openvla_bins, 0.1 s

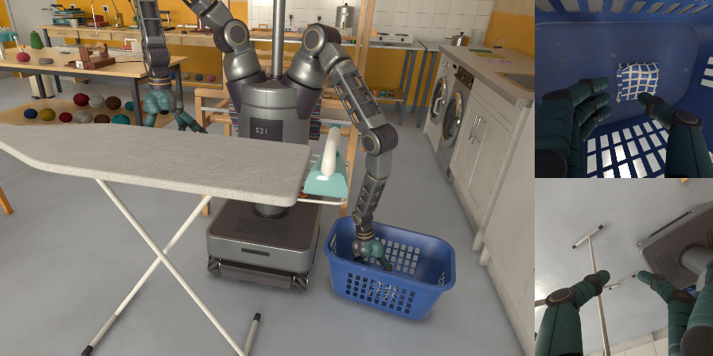R -415 -142 1500, -2 89 46, 71 -30 63, 60, tips 0 -46 232, 37 164 207, 0 43 235, -37 164 207. L 528 499 1812, 24 92 32, 85 -3 -53, 60, tips 0 46 232, 37 -43 235, 0 -43 235, -37 -42 235. Camera 1340, 3 -89 -46

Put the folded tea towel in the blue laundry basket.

128 128 128 128 128 128 76 128 128 128 128 128 128 128 128 128 128 128 128 127 128 128 132 125 134 77 128 128 128 128 128 128 128 128 128 128 128 128
